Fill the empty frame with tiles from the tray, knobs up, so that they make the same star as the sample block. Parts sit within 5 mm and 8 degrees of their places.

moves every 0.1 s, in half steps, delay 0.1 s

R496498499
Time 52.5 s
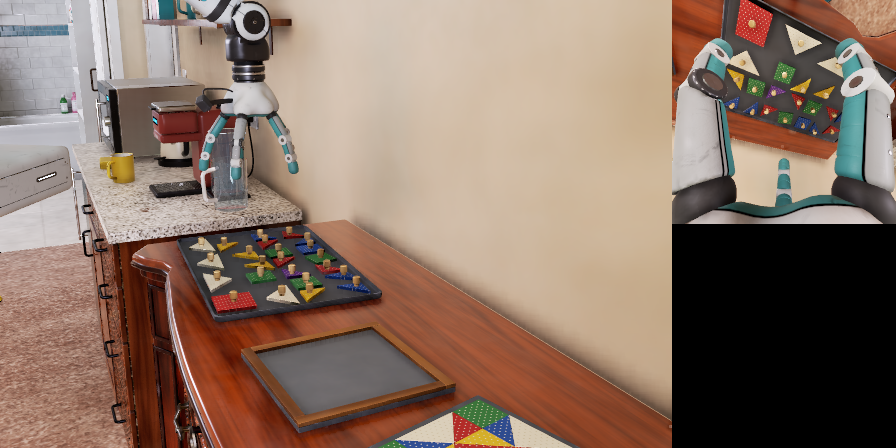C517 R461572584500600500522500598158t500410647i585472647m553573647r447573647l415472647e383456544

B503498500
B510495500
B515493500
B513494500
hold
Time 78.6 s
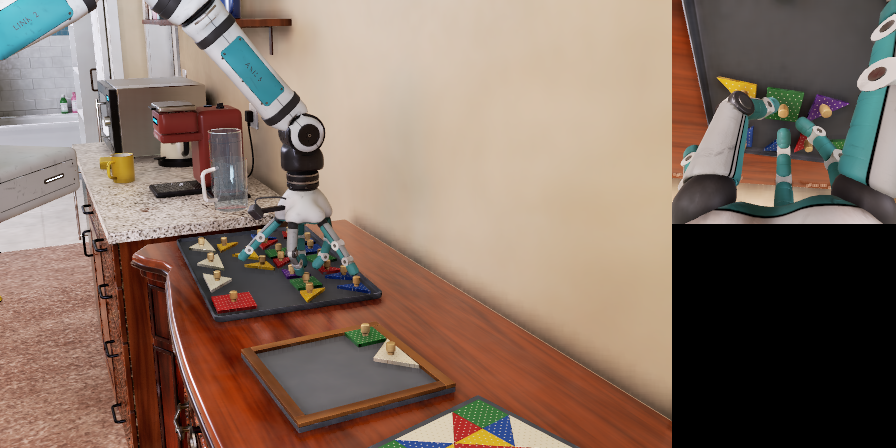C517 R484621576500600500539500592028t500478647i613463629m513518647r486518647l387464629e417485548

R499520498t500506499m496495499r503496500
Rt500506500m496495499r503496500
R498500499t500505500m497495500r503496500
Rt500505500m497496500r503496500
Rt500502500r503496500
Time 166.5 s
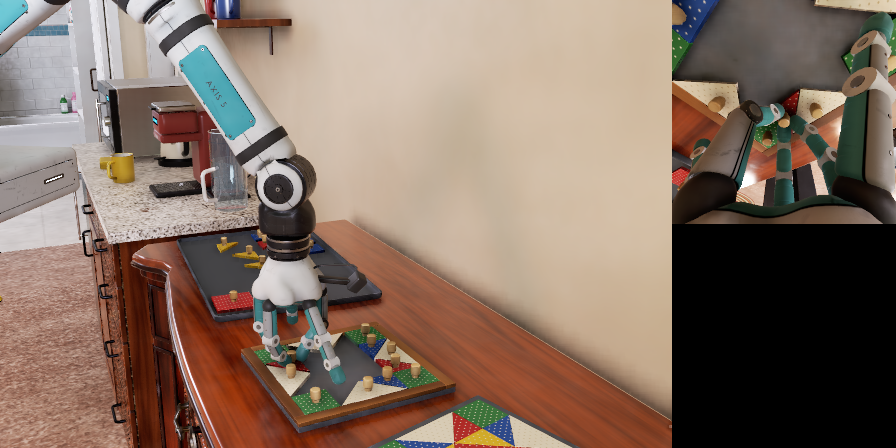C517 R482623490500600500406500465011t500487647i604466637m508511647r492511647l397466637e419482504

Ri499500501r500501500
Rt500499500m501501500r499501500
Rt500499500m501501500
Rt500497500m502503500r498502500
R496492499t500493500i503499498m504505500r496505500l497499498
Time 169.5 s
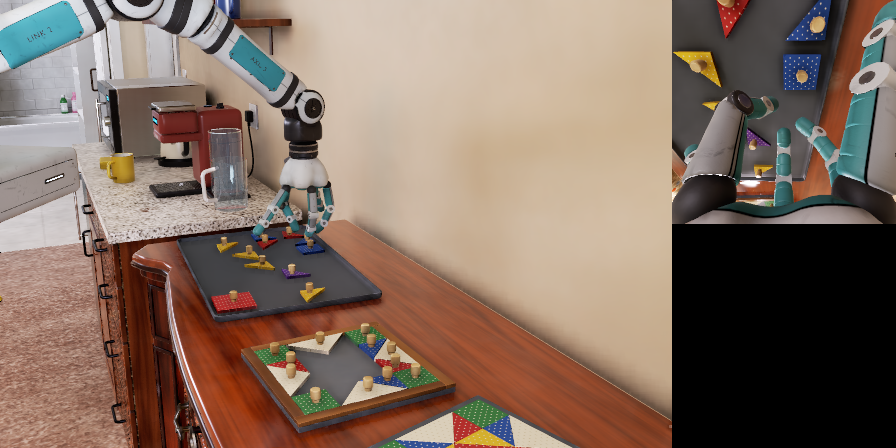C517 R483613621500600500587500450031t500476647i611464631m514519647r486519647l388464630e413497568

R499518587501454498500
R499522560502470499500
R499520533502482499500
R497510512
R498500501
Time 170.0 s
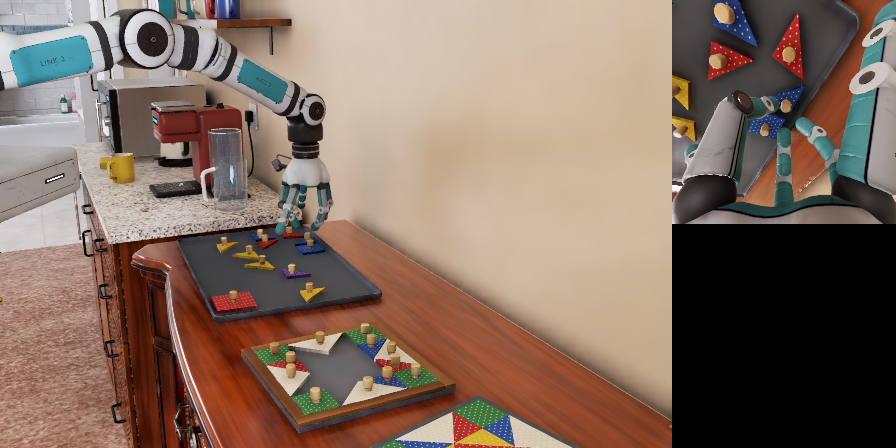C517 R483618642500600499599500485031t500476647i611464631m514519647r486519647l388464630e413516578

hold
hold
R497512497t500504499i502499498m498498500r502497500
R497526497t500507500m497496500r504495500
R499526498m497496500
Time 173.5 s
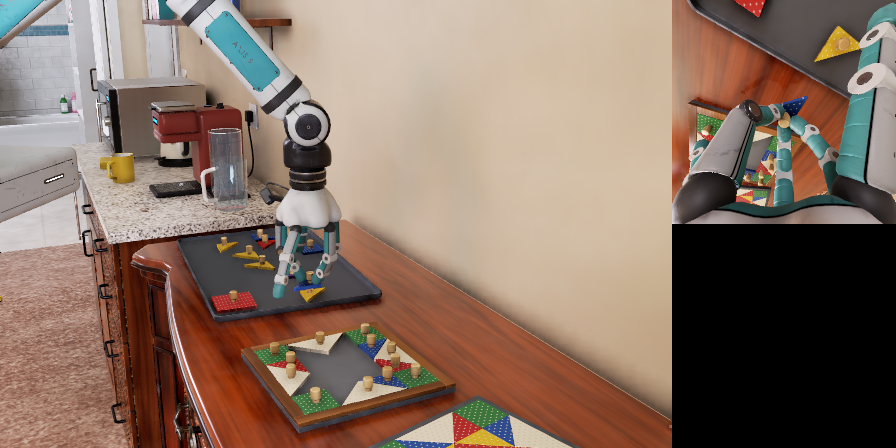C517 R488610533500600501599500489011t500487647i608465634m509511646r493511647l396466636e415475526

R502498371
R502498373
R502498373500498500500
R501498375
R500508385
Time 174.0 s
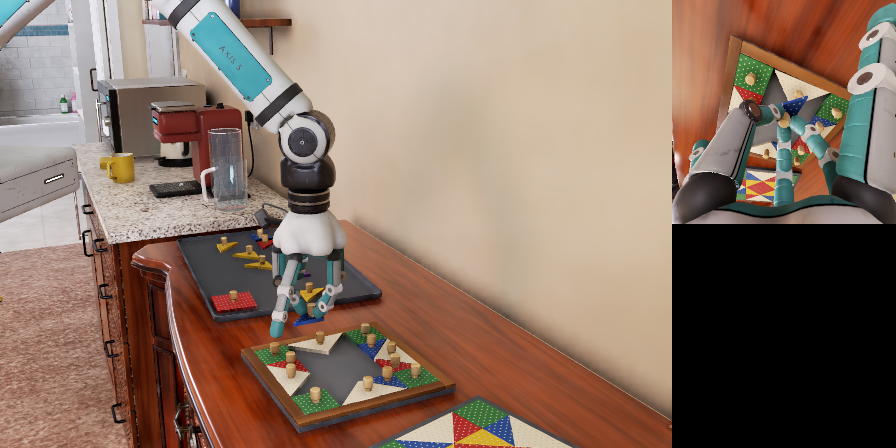C517 R490610498500600501600500490011t500487647i608465634m509511646r493511647l396466636e416477509

R500516402
R499522431
R500522458
R499514481498498499500
R497504495
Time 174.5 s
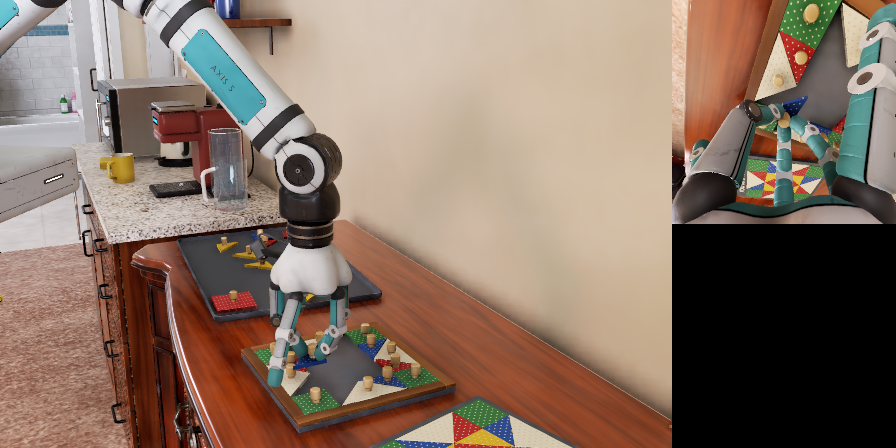C517 R491614475500600501600500491011t500487647i608465634m509511646r493511647l396466636e418483498

hold
Rm500498499
hold
R498498499
R498508499
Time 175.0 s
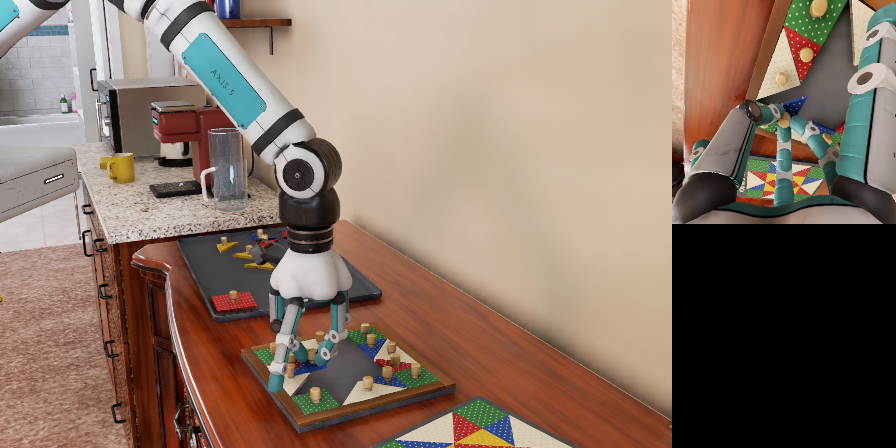C517 R490615474500600500600500492011t500487647i608465634m509511646r493511647l396466636e419484498

R496526499500496500500
R496534499
R498528499
R498518499
R497508497
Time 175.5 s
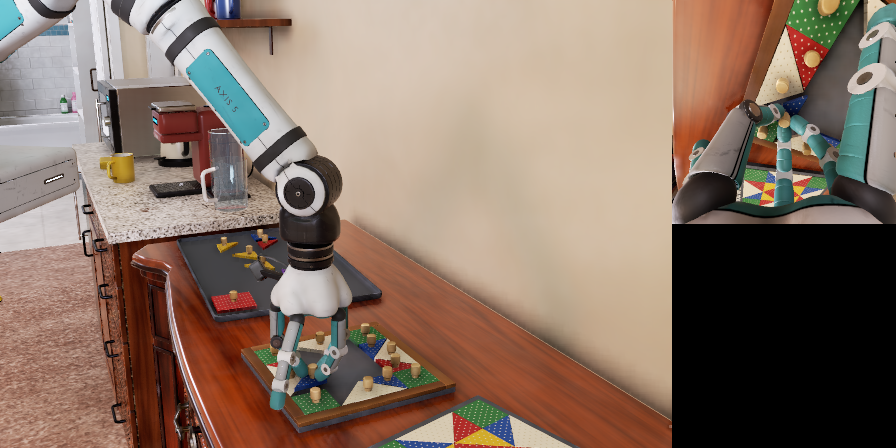C517 R490621474499600500600501493011t500487647i608465634m509511646r493511647l396466636e421487497

R493502496
R493500496
R495500496
hold
hold
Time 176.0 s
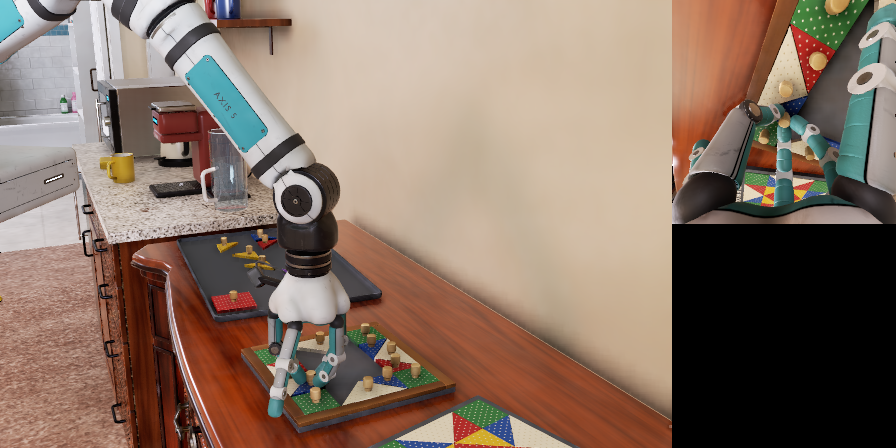C517 R490623474500600500600500493011t500487647i608465634m509511646r493511647l396466636e421488496

R496498499m498499500r501497499
hold
hold
hold
R498500499t500502499m500499499r501499499
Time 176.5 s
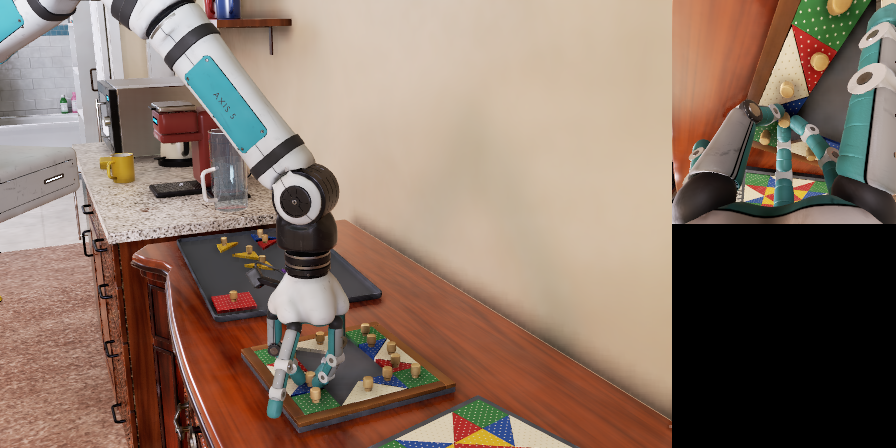C517 R489623474500600500600500493011t500487647i608465634m509511647r492511647l396466636e421488496

Rt500501500m501500500r500500499
R499500498t500499500r500501500
Rt500499500m501501500r499501500
Rt500498500
Rm501502500r499501500
Rt500495500i501500499m503504500r497504500l499500499
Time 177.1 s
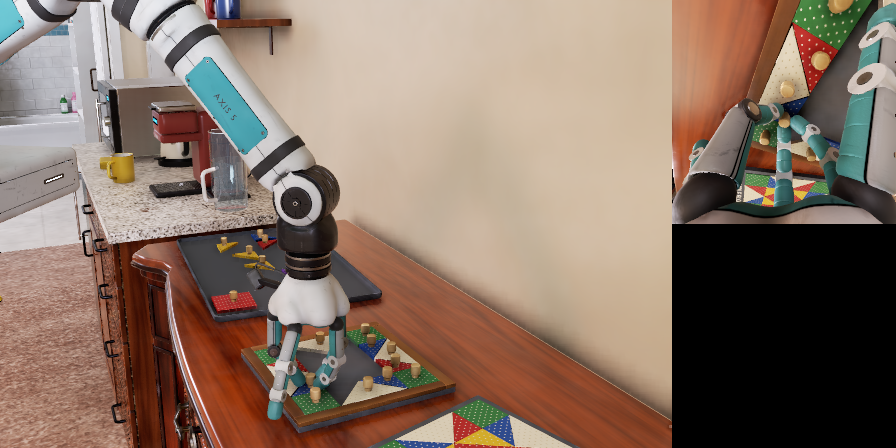C517 R490624473500600500600500493014t500485647i608465634m510512647r492512647l396466636e421488496

R498492501t500492500i503499498m504507500r495507500l495498496
R498476501i504499496l493498495
R497458503m502504500l494498495
R494448515i504499497r498502500l496498497
R489454536500496500500
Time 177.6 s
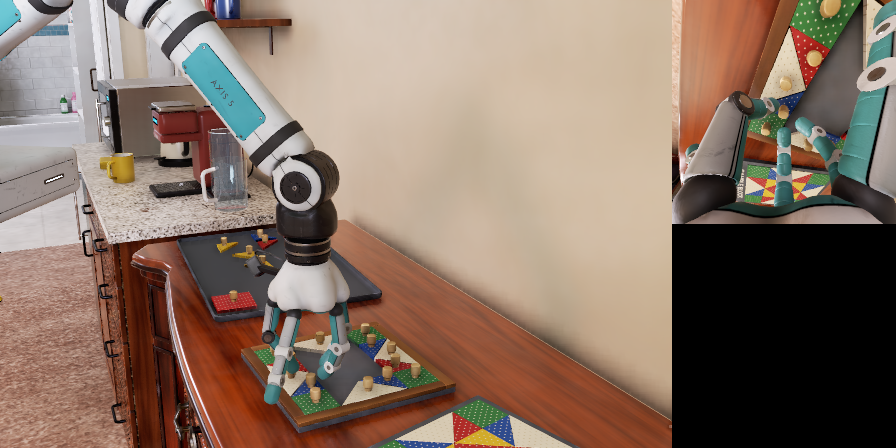C517 R489617474500600500600500493030t500477647i611464631m514519646r487519647l389464631e419485497

R487474567500492500500
R483492595500488500500l496499497
R478498619500486500500
R474498630500486500500l498500498
R474498632500486500500
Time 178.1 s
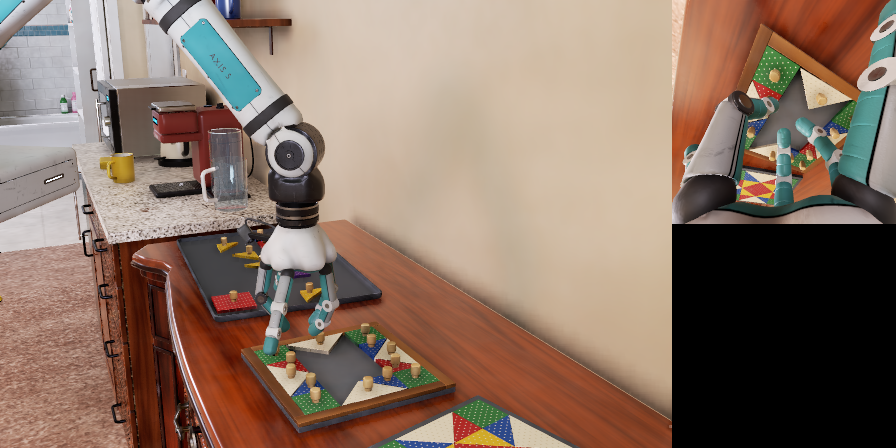C517 R485613498500600499600500503031t500477647i613464629m514519646r486519647l388464630e416477508

R474498632502484501500
R474498632502484501500
R474498632502484501500
R474498630502484501500
R474498630502484501500
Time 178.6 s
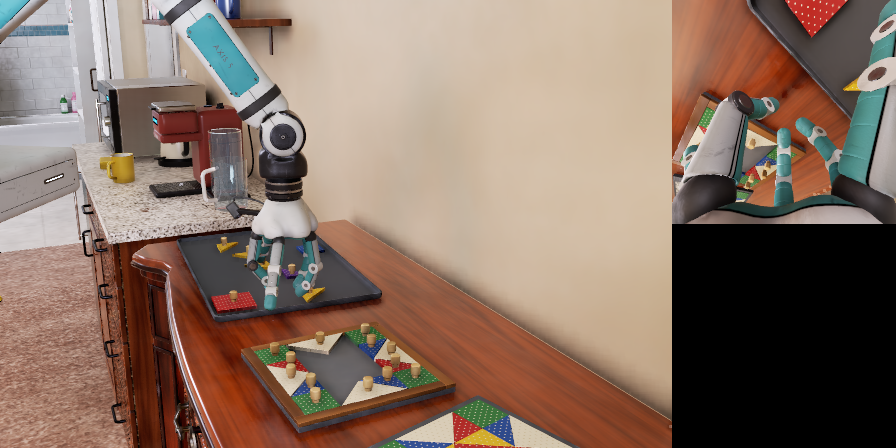C517 R479613531500600499599500516031t500477647i613464629m514519646r486519647l387464629e413472526

R474498632502484501500
R474498632502484501500
R476498633502484499500
R474498630502486499500
R474498630502486501500
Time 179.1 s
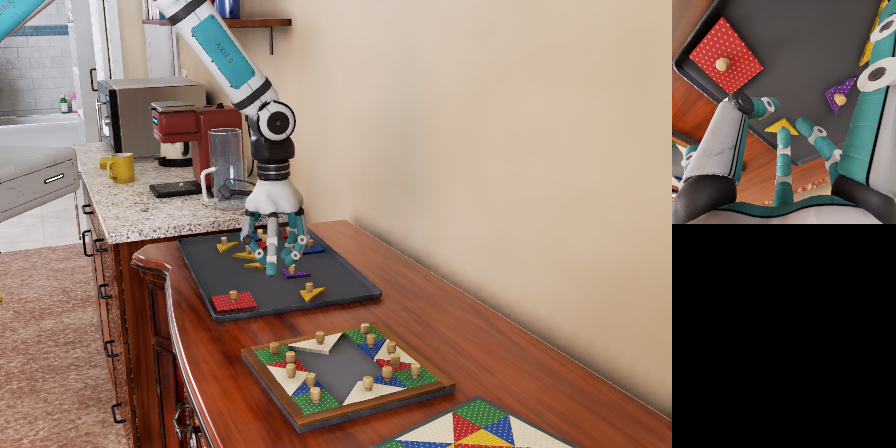C517 R471613572500600499595500532031t500477647i613464629m514519646r486519647l387464629e409473544

R474498632500484500500
R474498632500484500500
R474498632502484501500
R474498630502484501500
R474496630502484501500
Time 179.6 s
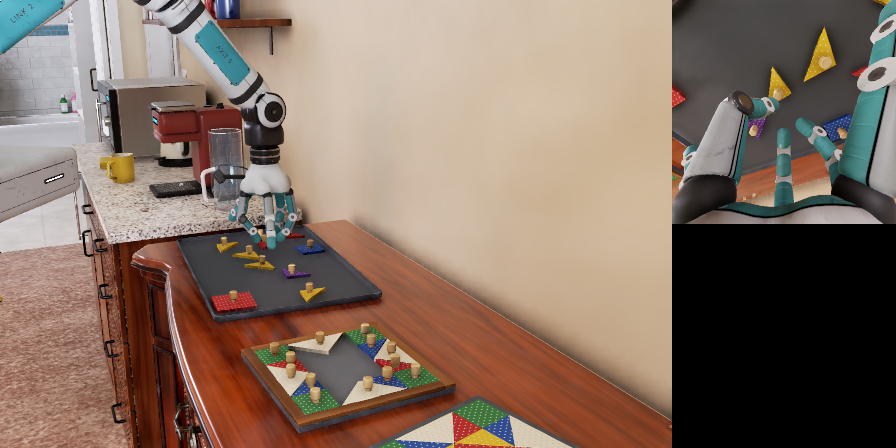C517 R464613608500600499589501546031t500477647i613464629m514519646r486519647l387464629e405479562

R474496632502484499500
R475500628502486499500
R477510614502488501500
R481518592502488501500
R486524563
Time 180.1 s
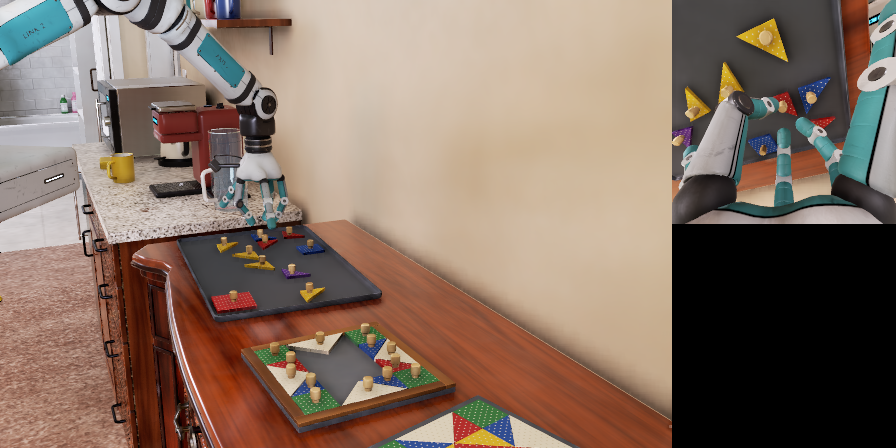C517 R458614640500600499583501556031t500477647i613464629m514519646r486519647l387464629e402492578

R492520535502496499500
R496510513
hold
hold
R497512497500500500500t500502500r501499500
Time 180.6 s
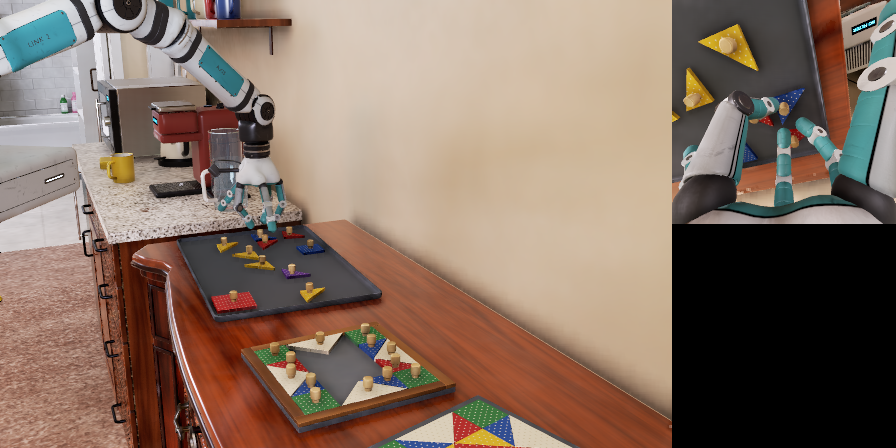C517 R456618650500600500580500560031t500477647i613464629m514519646r486519647l387464629e401500583

R498526499t500505500m498497500r503496500
R498528499t500506500m497496500r503495500
R499520498t500506500r503495500
R497508497t500506500m497496500r504495500
Rt500506500m497496500r504495500
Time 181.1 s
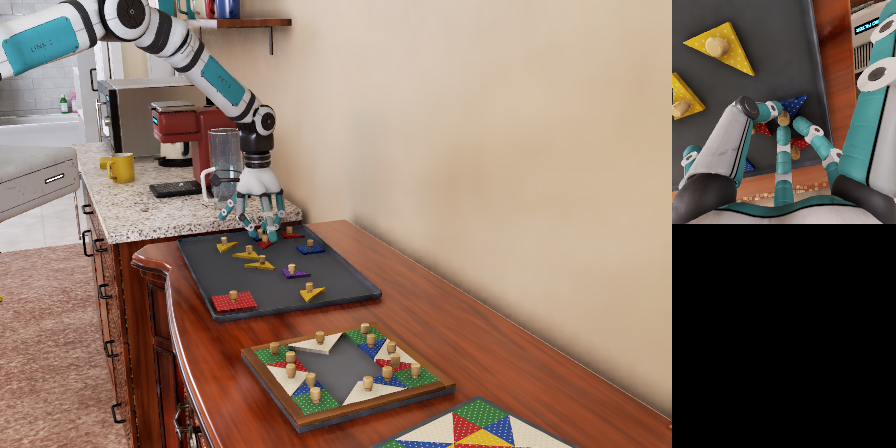C517 R456624650500600500580500560021t500483647i613464629m512516647r489515647l387464629e402504584

Rt500506499m497496500r504495499
Rt500506499m497496500r504495499
Rt500502499m499499499r501498499
Rt500504498i498500502m498497498r502497498l502500502
R499496498i496501504l505501504
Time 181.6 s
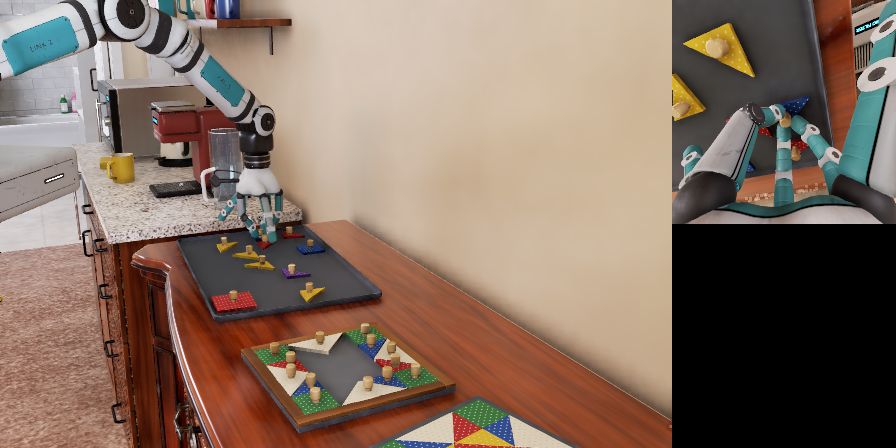C517 R456624650500600500580500560011t500488648i613464629m509513647r492511648l387464629e402504584

R499476498l506502505
R499456498
R500444485l504501503
R501444467
R509452440500498500500
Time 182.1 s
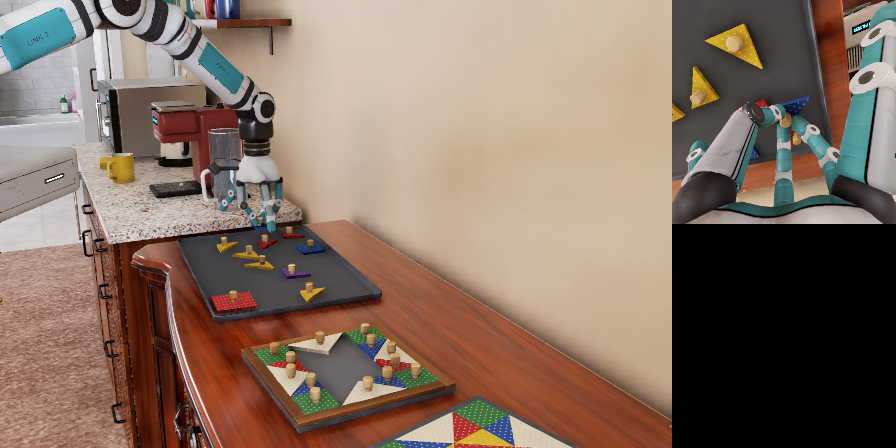C517 R456615648500600500580500560011t500489647i609465633m509513647r492511647l394466635e401498582

R515466415i499500501l502501502
R519480391
R521492379500498500500
R521498373
R521498373
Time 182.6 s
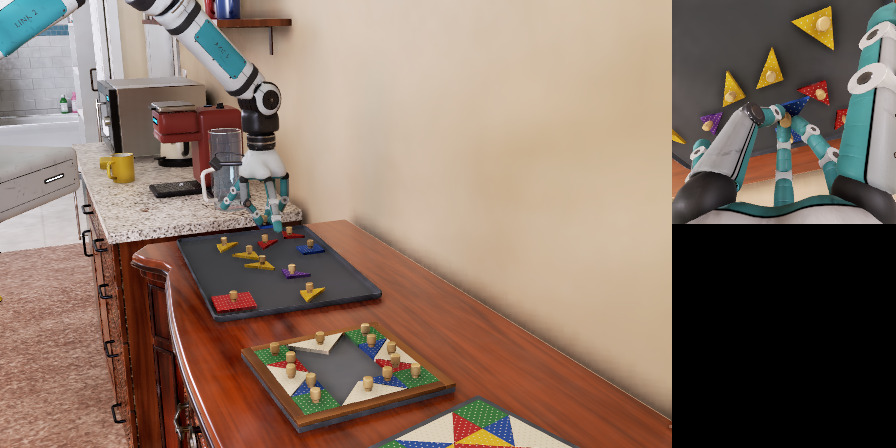C517 R462610621500600500579500561011t500489647i608465634m509513647r492511647l396466637e402483570

R523498373498498499500
R522498375
R520498375498498499500
R521496373500498500500
R521496373500498500500
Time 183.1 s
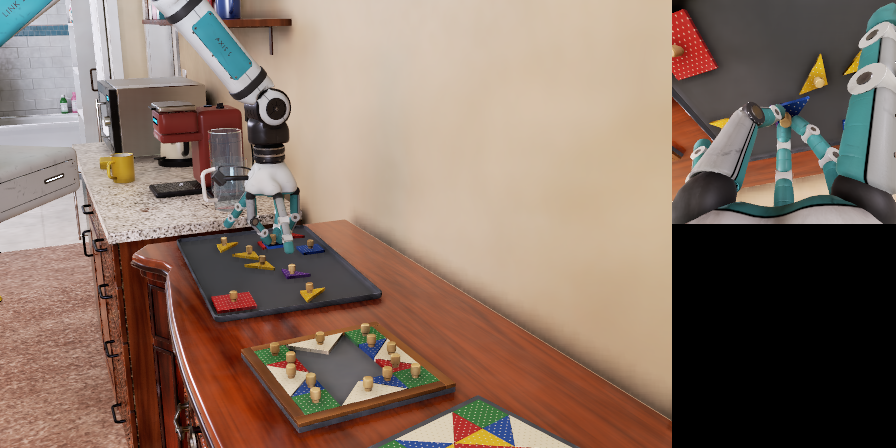C517 R469610587500600500578500562011t500489647i608465634m509513647r492511647l396466637e406474553

R522498375498498499500
R520500375498498499500
R521498373498498499500
R523496373498498499500
R520498375
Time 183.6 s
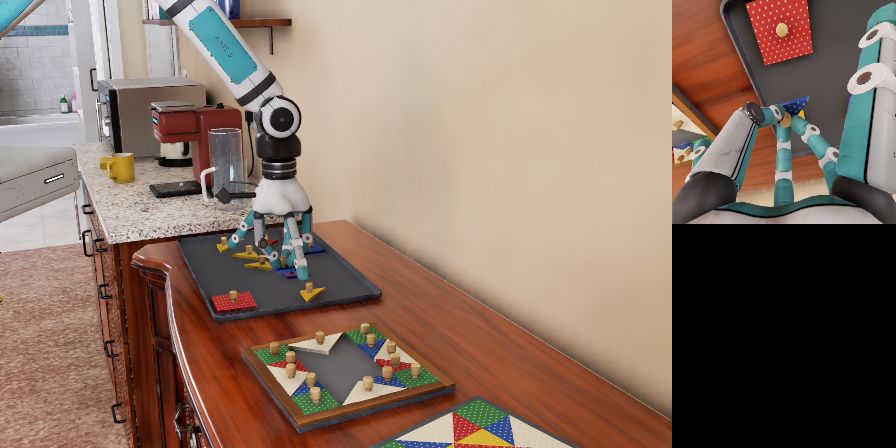C517 R476610552500600500577500564011t500489647i608465634m509513647r492511647l396466637e409471537

R520498375500498500500
R522498375
R523498373498498499500
R522500375498498499500
R518508389498498499500
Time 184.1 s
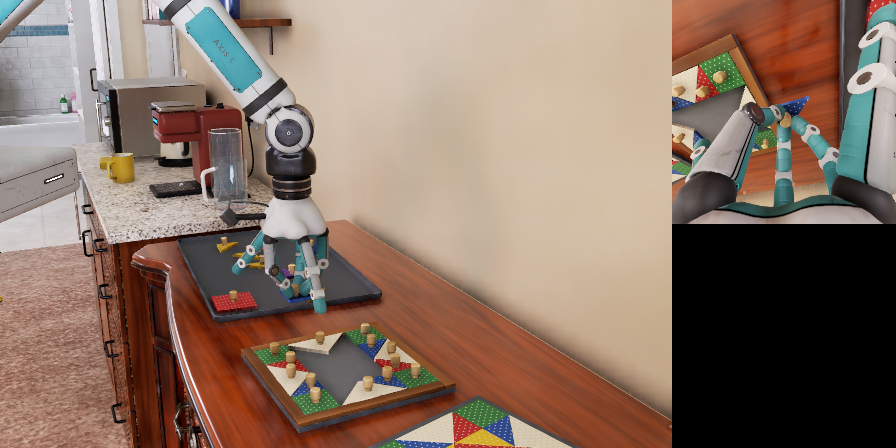C517 R483610518500600500576500566011t500489647i608465634m509513647r492511647l396466637e413472520

R514516404
R510522432
R506522458
R501514482
R497504495
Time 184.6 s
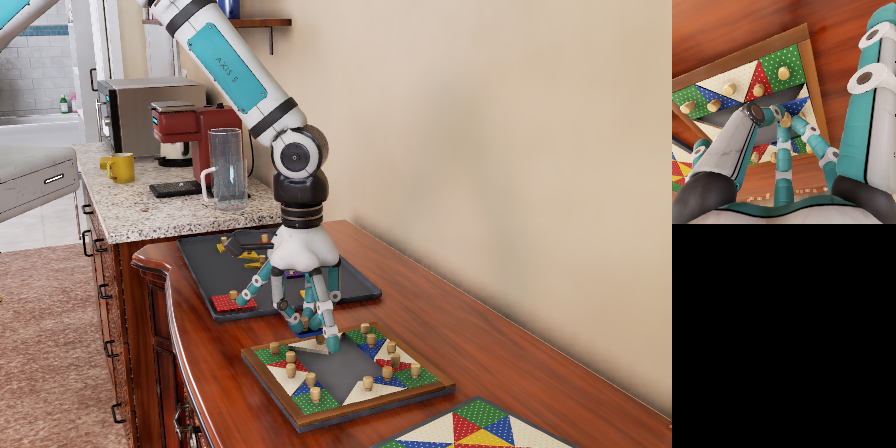C517 R487615498500600500575500566011t500489647i608465634m509513647r492511647l396466637e417478510

hold
hold
R498498499500498500500
hold
R497508497
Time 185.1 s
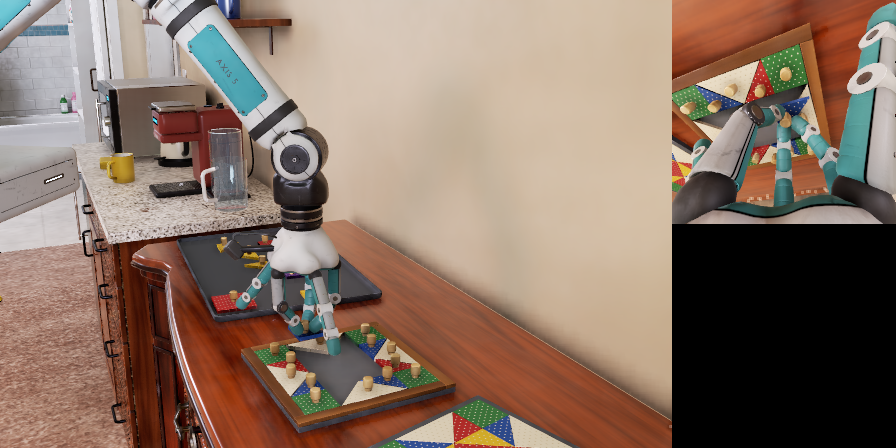C517 R487615498500600500575500567011t500489647i608465634m509513647r492511647l396466637e417478509

R497526495500498500500
R497534495
R497528497
R496518501
R493508502
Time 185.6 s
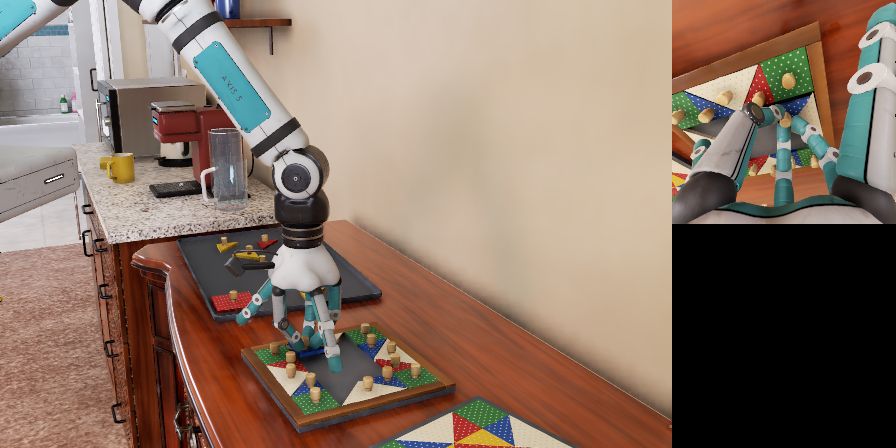C517 R487622498500600500574501567011t500489647i608465634m509513647r492511647l396466637e420482509

R493502504
R493500504
R495500503
R496498501
R496498501
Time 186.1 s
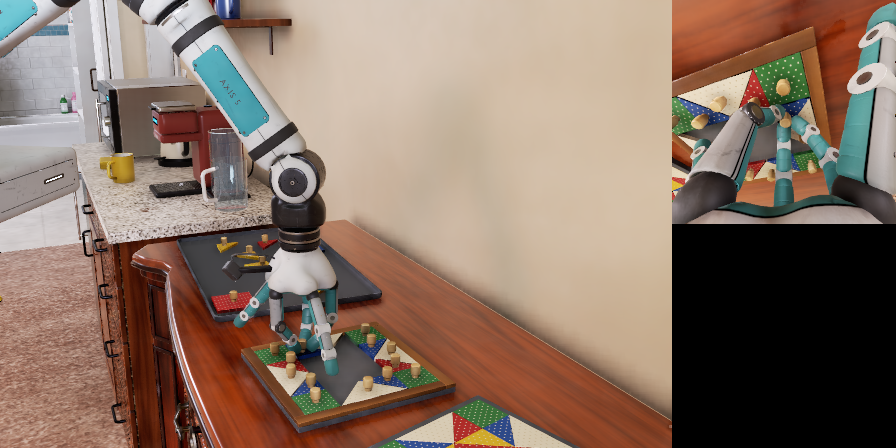C517 R486623499500600499574501567011t500489647i608465634m509512647r492511647l396466637e420482509

hold
hold
hold
R499500498t500502499m499499499r501499499
R499502498t500501500m499500500r500499500
Rt500499500m500501500r500501500
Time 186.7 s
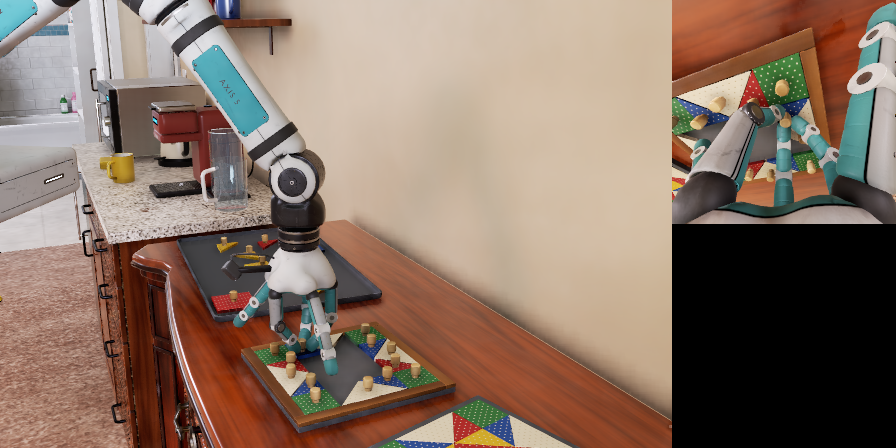C517 R486623499500600499574501567011t500488647i608465634m509513647r492511647l396466637e420482509

Rt500499500m501501500r499501500
R496498499t500498500
Rm501501500r499501500
Rt500495500m503504500r497504500l499500500
R498492499t500491500i503499498m505506500r496506500l495498496
R498474499t500491499i504499497m505507499r495506499l494498495
R497456503i504499496m503504500l494498494
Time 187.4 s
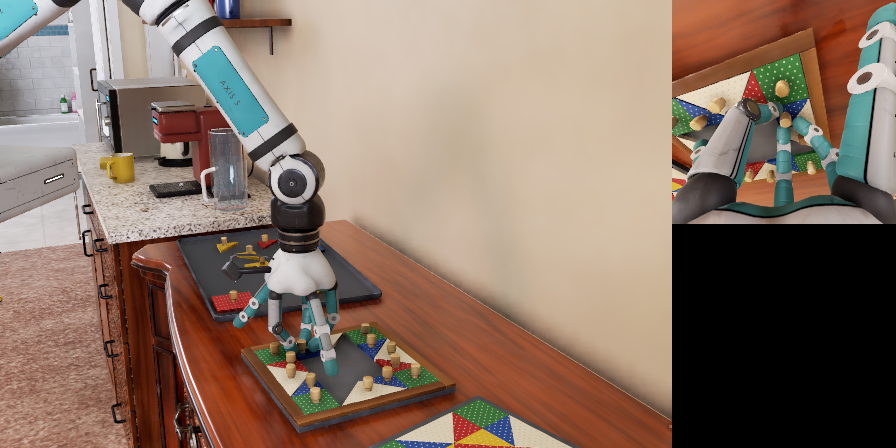C517 R485623499500600499574501567021t500483648i608465634m512516647r489515647l395466636e420482509

R494448515500498500500m501501500r498503500l495498496
R489456536500496500500i503499497m499499500
R487476567500494500500l498499498
R481492592502490501500l499500499
R479498613502488501500
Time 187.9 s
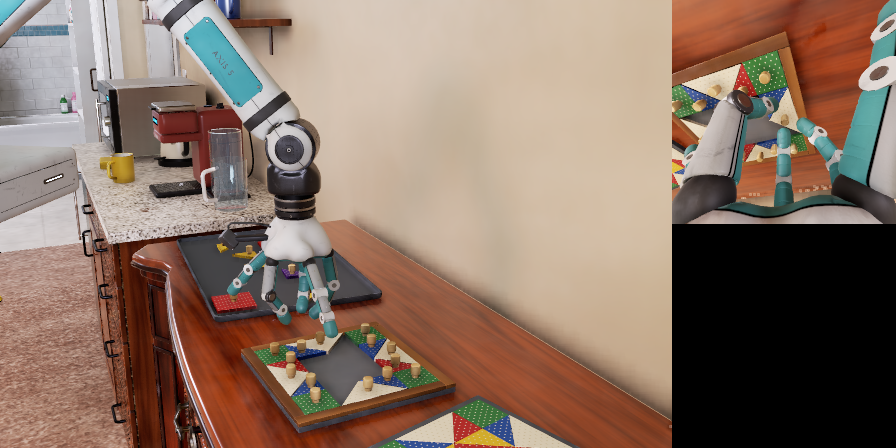C517 R484613508500600499572501569031t500477647i612463629m514519646r486519647l388463630e415475514

R477498622500488500500
R475498626500488500500
R475498626502488501500
R476498624502488501500
R476498624502488501500
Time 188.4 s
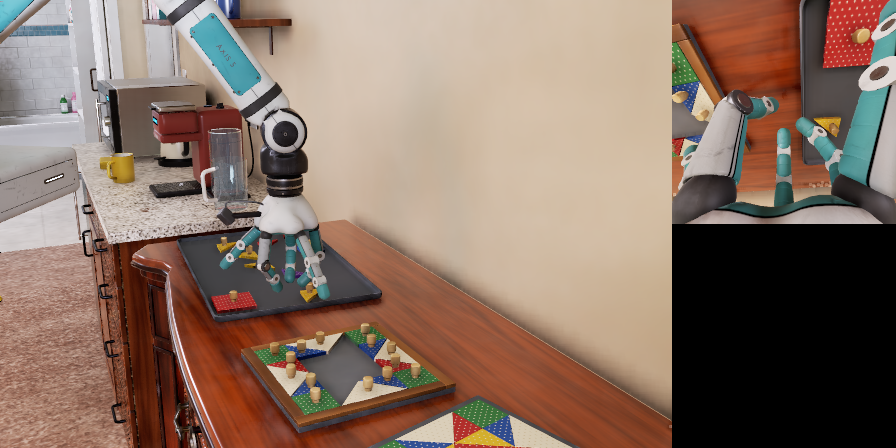C517 R478613541500600499564501577031t500477647i613463629m514519646r486519647l387464629e412473531

R476498624502488499500
R475498626502488499500
R475498626500488500500
R476498624500486500500
R476498624502486501500
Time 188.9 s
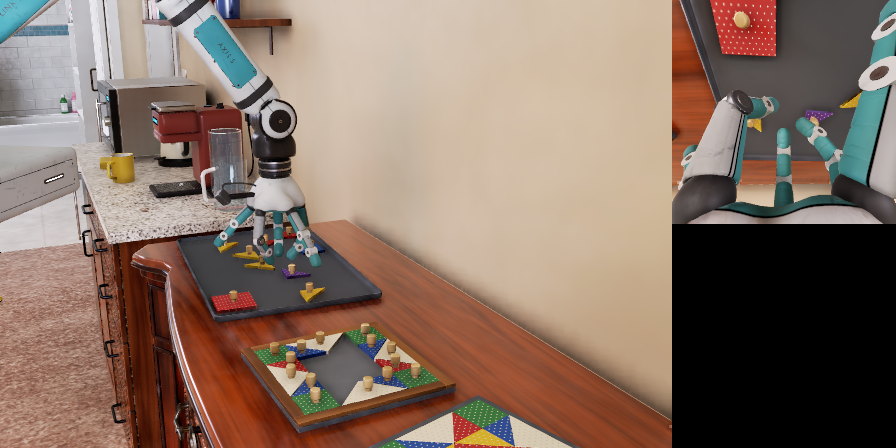C517 R471613576500600499555501584031t500477647i613463629m514519646r486519647l387464629e409474548

R476498624502488501500
R476498624502488501500
R475498626502488501500
R475498626502488499500
R477500620502488499500
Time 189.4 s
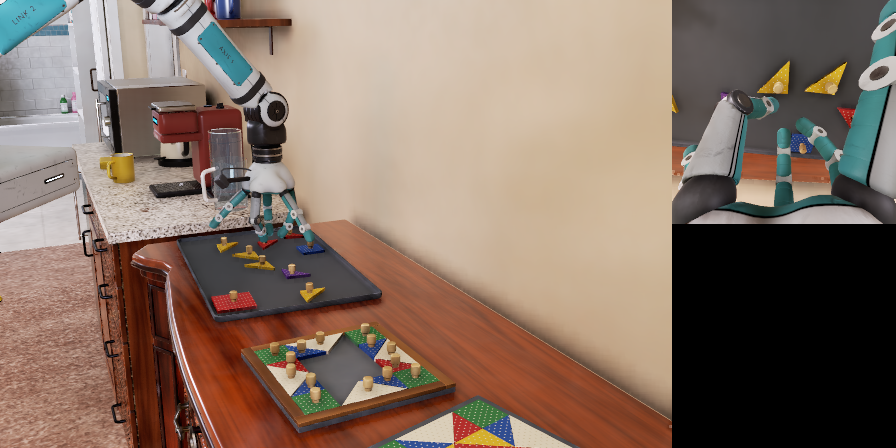C517 R465613611500600499544501590031t500477647i613463629m514519646r486519647l387464629e405482564

R479510606502490501500
R483518585502492501500
R487524557500494500500
R491520531501496498500
R495510511502498499500
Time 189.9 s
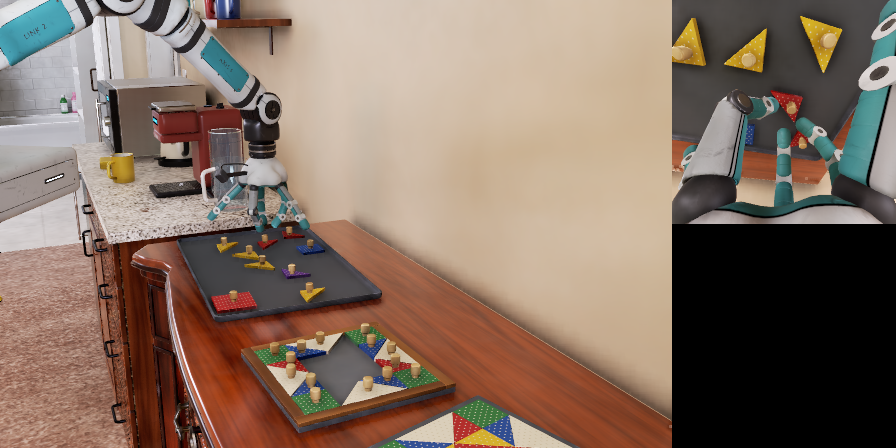C517 R460617637500600499536501593031t500477647i613463629m514519646r486519647l387464629e403494578

hold
hold
hold
R498512499t500503500m499498500r502497500
R498526499t500505500m498496500r503496500
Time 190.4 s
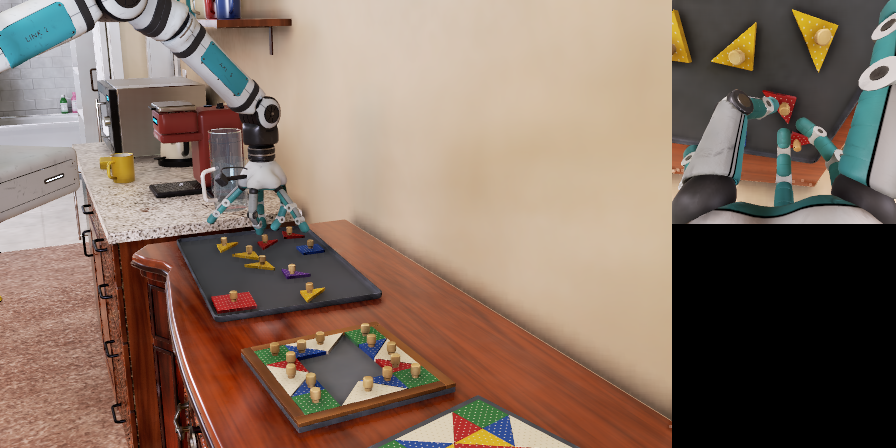C517 R460618639500600500535500594031t500477647i613463629m514519646r486519647l387464629e403495579

R496526499t500505500m497496500r503495500
R498518499t500505500m497496500r504495500
R499508498t500505500m497496500r504495500
R497502497t500505500m497496500r504495499
Rt500505500m497496500r504495499
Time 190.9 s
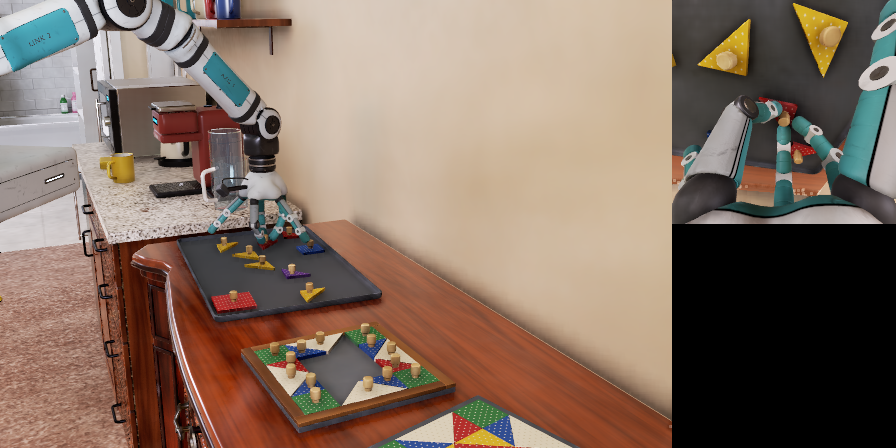C517 R460624639500600500535500594018t500483647i613463629m511514647r490513647l387464629e404499580

Rt500505500m497496500r504495500
Rt500501500m497496500r500499500
Rt500503498i499500501m498498498r501498498l501500501
R497496497t500504497i496502504r502497497l504501504
R499478498i494502505m499499498l505501504
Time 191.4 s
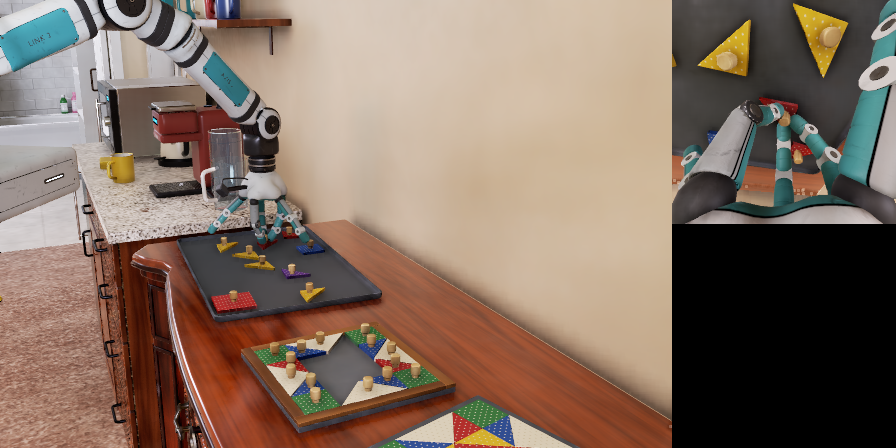C517 R460624639500600500535500594011t500486648i613463629m508511648r492510648l387464629e404499580

R499456496r502498498l506502505
R500444485i496501503l503501503
R503442468t500503499i497501503l503501503
R511452441
R517466413500498500500i497501502l500501500
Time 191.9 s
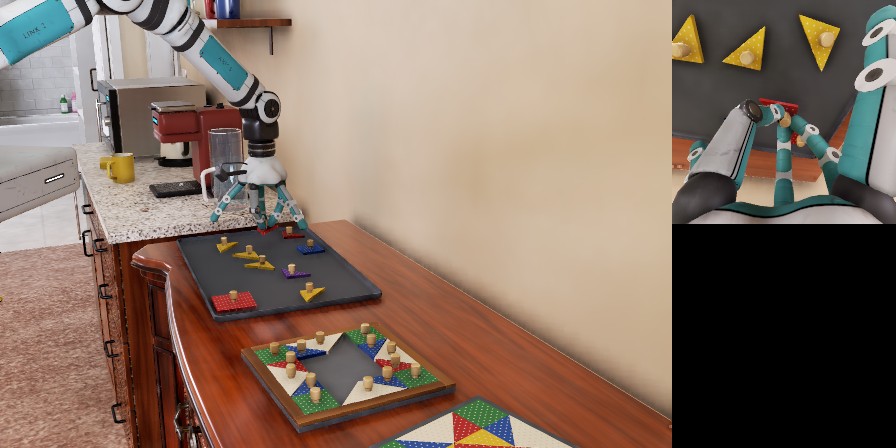C517 R460614636500600500535500594011t500487647i606465635m508512647r493511646l393465634e403491576

R522480390i501500499l498500499
R526492376
R528498371t500503498i499500500l498499498
R526498370498498499500
R525498372l501500500
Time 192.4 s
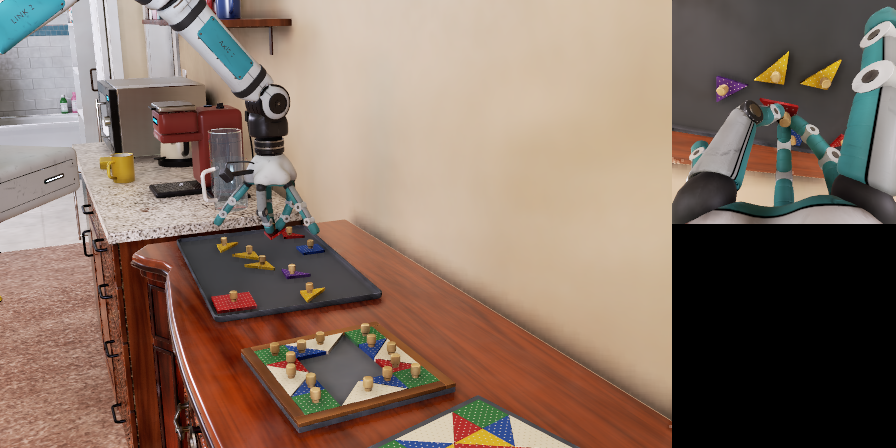C517 R468610607500600501534499594011t500487647i606466635m508512647r493511646l393466635e405479561

R525498372500498500500l502500501
R525498372l503501502
R525496372498498499500
R525498372
R527498372
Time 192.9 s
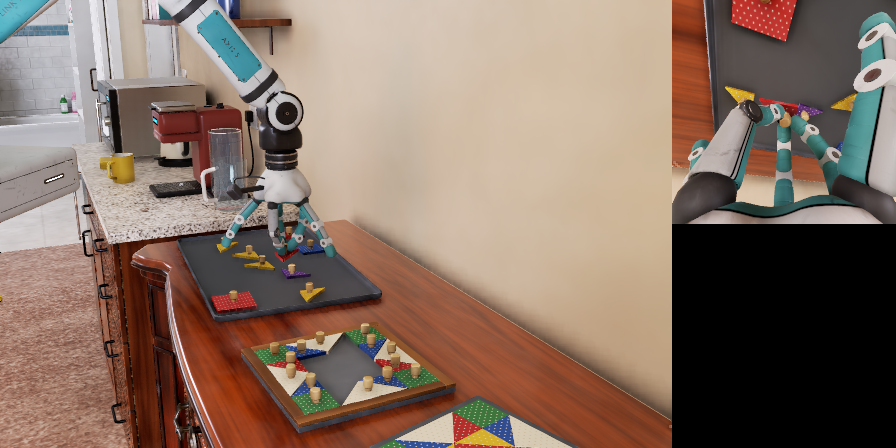C517 R475610575500600501533499594011t500487647i603466637m508512647r493511646l395466636e409474544

R525498372500498500500
R525498372
R526498370498498499500
R525498372
R525498372
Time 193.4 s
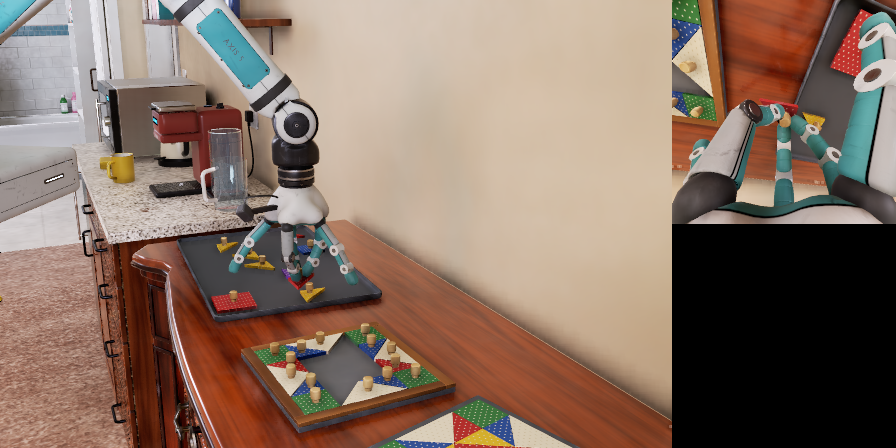C517 R484610537500600501531499595011t500487647i603466637m508512647r493511646l396466636e413473528

R527498372
R525498372498498499500
R525498372
R527496372
R526500374500498500500
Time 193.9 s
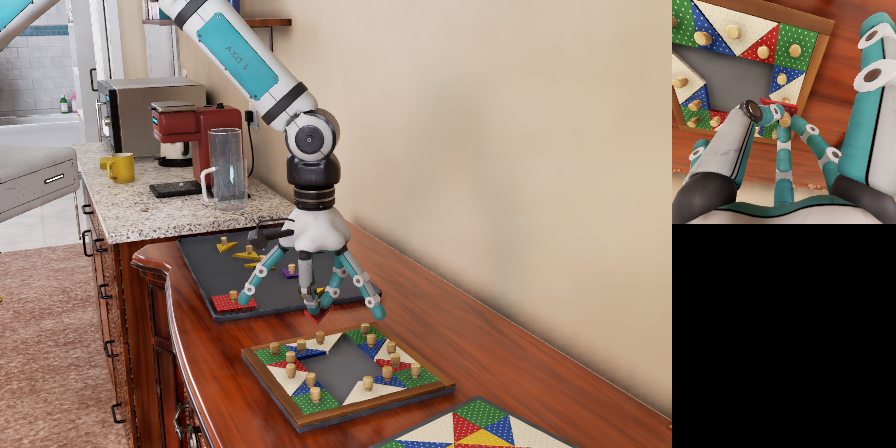C517 R492610502500600500530500595011t500487647i603466637m508512647r493511646l396466636e417478511

R521508385
R519516401
R512522431
R506524458
R503514482
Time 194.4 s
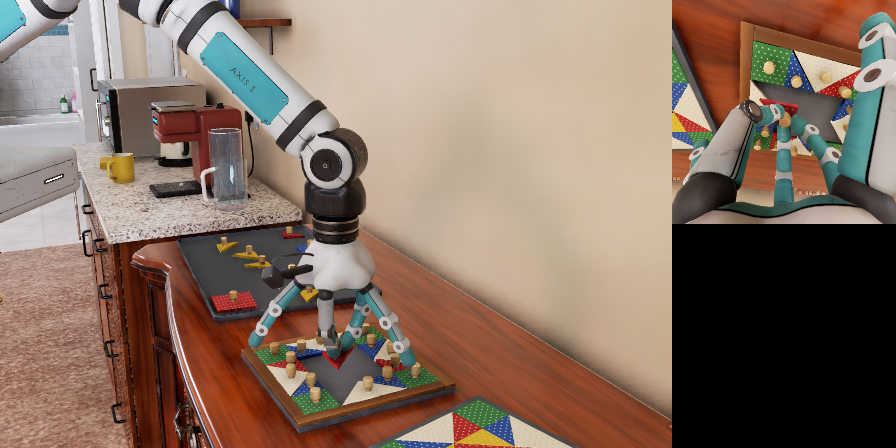C517 R499613474499600501529500596011t500487647i603466637m508512647r493511646l396466636e421488497

hold
hold
hold
hold
hold
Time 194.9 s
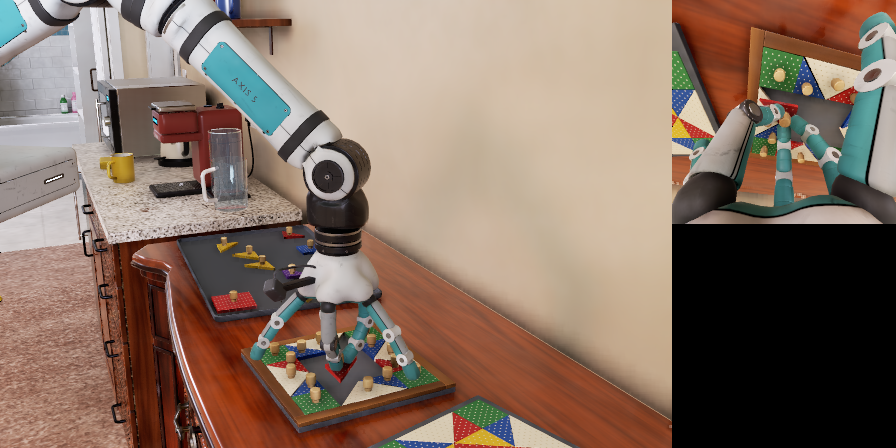C517 R499615471500600500529500596011t500487647i603466637m508512647r493511646l396466636e422490496

hold
R498498501
Rm498497498r501498499
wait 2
R497516497
R497534497500502500500
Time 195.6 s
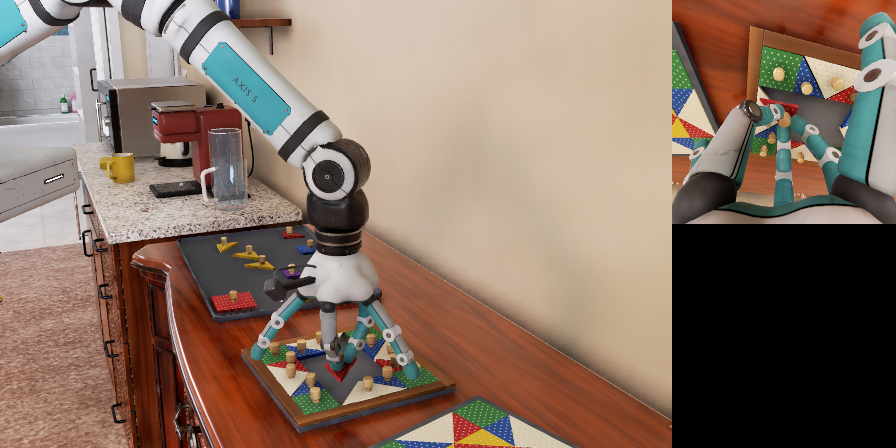C517 R499615472500600500529500596011t500487647i603466637m508511646r492510646l396466636e422490496

R499536498
R499524498
R497514497
R497504495
R497500495
